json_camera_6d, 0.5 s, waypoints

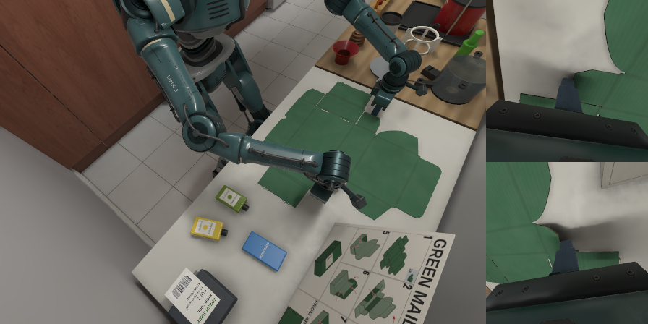R 243 76 697, 23 30 92, -56 82 -13, 0. L 481 -181 859, 9 48 87, -60 72 -33, 0. Base. Camera 710, -8 -49 -87
{"right": {"position": [0.243, 0.076, 0.697], "rotation": [0.792, 0.492, -0.361, -0.564, 0.816, -0.126], "gripper": 0.000}, "left": {"position": [0.481, -0.181, 0.859], "rotation": [0.793, 0.498, -0.351, -0.603, 0.724, -0.335], "gripper": 0.000}, "base": [0.000, 0.000, 0.000]}

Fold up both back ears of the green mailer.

{"right": {"position": [0.283, 0.015, 0.703], "rotation": [0.795, 0.489, -0.359, -0.489, 0.867, 0.099], "gripper": 0.000}, "left": {"position": [0.479, -0.179, 0.860], "rotation": [0.791, 0.500, -0.352, -0.606, 0.720, -0.339], "gripper": 0.000}, "base": [0.000, 0.000, 0.000]}
